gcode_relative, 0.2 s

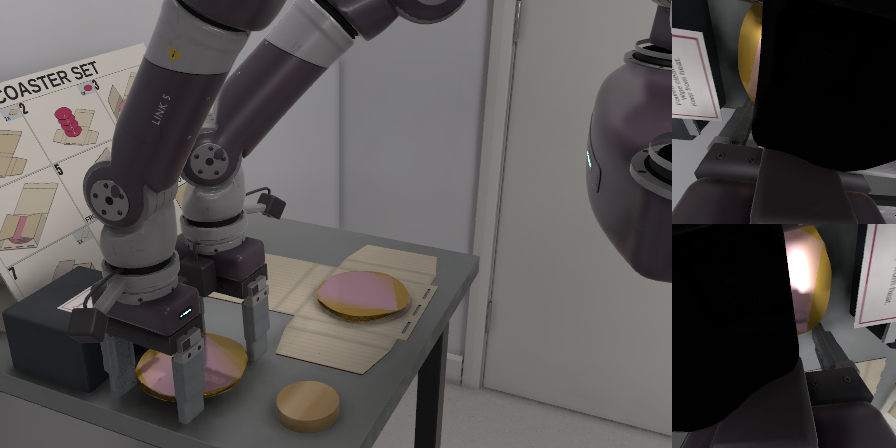R 514 88 874, -1 -1 -100, 99 -15 -1, 76. L 533 204 875, 0 1 -100, -99 17 0, 77. Base. Camera 165 723 1340, 29 -86 -42, -95 -32 0

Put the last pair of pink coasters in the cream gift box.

T1 G91 G1 X0.1 Y-0.3 Z1.3 A0.0 B0.0 C0.0 S74.6
T2 G91 G1 X-0.1 Y-0.2 Z1.2 A0.0 B0.0 C0.0 S74.9
